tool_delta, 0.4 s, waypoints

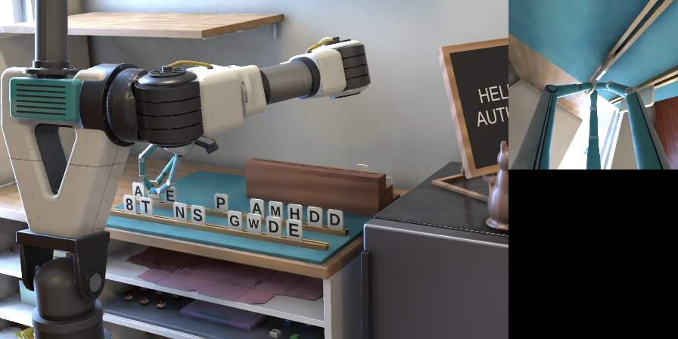R -262 555 1896, -44 80 41, -51 14 -85, 1, tips 0 -8 199, 4 4 199, -5 4 199. Base. Camera 615, -1 27 96, 100 5 0

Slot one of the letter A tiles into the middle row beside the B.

R471498436507506481514t500517493i481487490m518488491 B500500500
